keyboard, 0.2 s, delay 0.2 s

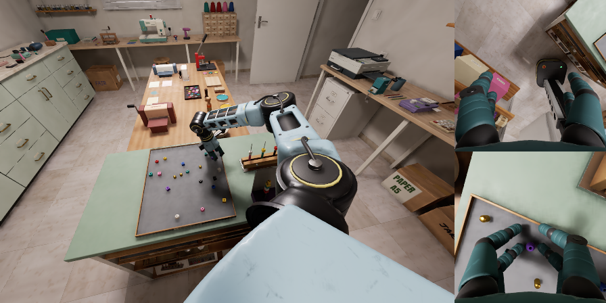R -56 588 549, 21 97 15, 58 0 -81, 24, tips 19 -20 131, 19 20 131, -19 20 131, -19 -19 131. L -469 260 -137, 0 100 0, 58 0 81, 112, tips 19 66 131, 19 -66 131, -19 -66 131, -19 66 131. Base. Head -54 46. Camera 619, 0 72 69, 100 0 0

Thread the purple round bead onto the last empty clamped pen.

R> f1 x12 thumb 0 3 0 index 0 -2 0 middle 0 -2 0 ring 0 3 0
